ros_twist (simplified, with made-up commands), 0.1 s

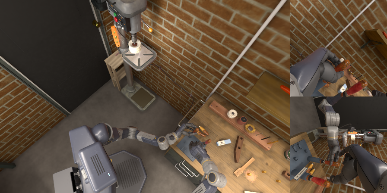R 598 -58 252, 57 41 -71, -58 81 0, 47, tips 15 4 124, 15 89 126, 6 43 74, -10 40 66, -22 39 60. L 655 42 186, 87 -49 -5, -49 -87 -7, 16, tips 15 -30 124, 20 -62 126, 5 -61 126, -13 -60 121, -28 -56 109. Base. Camera 252 -101 1295, 14 41 -90, 93 -36 -1

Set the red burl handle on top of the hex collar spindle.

right_twist: {linear: {x: 0.000, y: 0.000, z: 0.000}, angular: {x: 0.00, y: 0.00, z: 0.00}}
right_gripper: {position: 0.047}
right_thumb: {thumb_x: 0.000, thumb_y: 0.000, thumb_z: 0.000}
right_index: {index_x: 0.000, index_y: 0.000, index_z: 0.000}
right_middle: {middle_x: 0.000, middle_y: 0.000, middle_z: 0.000}
right_ring: {ring_x: 0.000, ring_y: 0.000, ring_z: 0.000}
right_little: {little_x: 0.000, little_y: 0.000, little_z: 0.000}
left_twist: {linear: {x: -0.003, y: -0.005, z: 0.000}, angular: {x: 0.00, y: 0.00, z: -0.35}}
left_gripper: {position: 0.002}
left_thumb: {thumb_x: 0.000, thumb_y: 0.000, thumb_z: 0.000}
left_index: {index_x: 0.000, index_y: 0.000, index_z: 0.000}
left_middle: {middle_x: 0.000, middle_y: 0.000, middle_z: 0.000}
left_ring: {ring_x: 0.000, ring_y: 0.000, ring_z: 0.000}
left_little: {little_x: 0.000, little_y: 0.000, little_z: 0.000}
cmd_vel: {linear: {x: 0.000, y: 0.000}, angular: {z: 0.00}}
